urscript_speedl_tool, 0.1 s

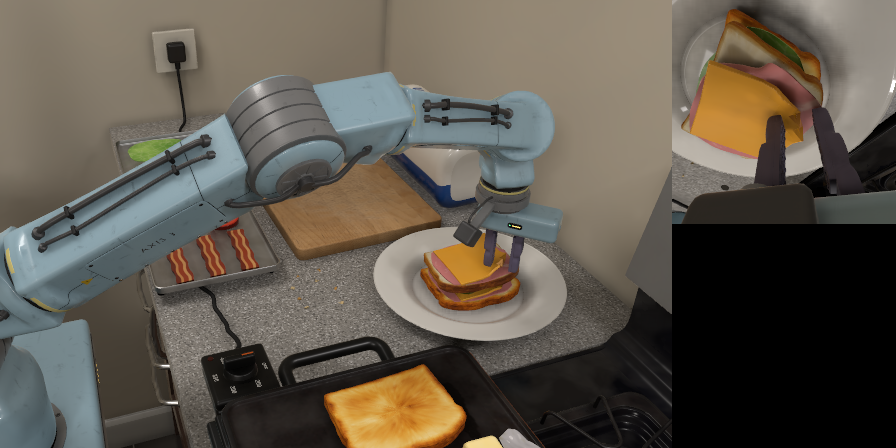R 222 562 828, 1 100 1, 91 0 -42, 22. Base. Camera 626, 1 52 85, 100 -1 0

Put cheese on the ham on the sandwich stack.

speedl(in_tool([-0.002, -0.022, -0.071, 0.00, 0.00, 0.00]), a=5)
rq_move(176)
set_base([0.000, 0.000, 0.00])
